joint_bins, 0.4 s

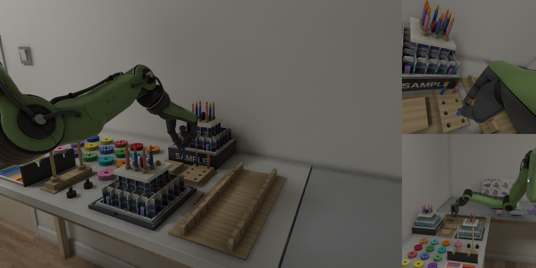R joints 14 26 90 -70 47, 564 -395 110, 14 0 -99, 72 -69 10, 0, tips 15 37 124, 17 56 126, 7 45 67, -10 42 59. Torso joints 849. Base. Camera -100 -729 367, 88 37 -29, 39 -92 0

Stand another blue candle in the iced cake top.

88 144 207 84 156 0 128 128 128 128 128 128 128 128 128 128 128 128 128 128 128 128
